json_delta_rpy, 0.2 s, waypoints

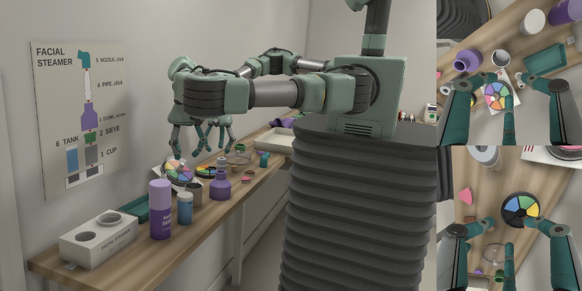R 515 -23 108, 1 0 -100, 97 -22 1, 58, tips 0 -37 147, 32 19 146, -31 18 146. L 487 270 169, 0 0 -100, -3 100 0, 48, tips 0 32 146, 28 -16 146, -27 -16 146. Base. Camera -87 1177 502, 43 -86 -28, -89 -46 4

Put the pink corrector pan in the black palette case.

{"right": {"position": {"x": -70.9, "y": 7.5, "z": -0.8}, "rotation": {"roll": -0.4, "pitch": 0.7, "yaw": 14.5}, "thumb": {"thumb_x": 0.0, "thumb_y": -0.7, "thumb_z": -0.2}, "index": {"index_x": 0.7, "index_y": 0.2, "index_z": -0.1}, "middle": {"middle_x": -0.4, "middle_y": 0.3, "middle_z": -0.1}}, "left": {"position": {"x": 0.5, "y": 0.1, "z": -0.1}, "thumb": {"thumb_x": 0.0, "thumb_y": 0.1, "thumb_z": 0.0}, "index": {"index_x": 0.0, "index_y": -0.1, "index_z": -0.1}, "middle": {"middle_x": 0.6, "middle_y": 0.6, "middle_z": 0.4}}, "base": {"forward": -0.1, "left": 0.1, "turn_left": 0.0}}
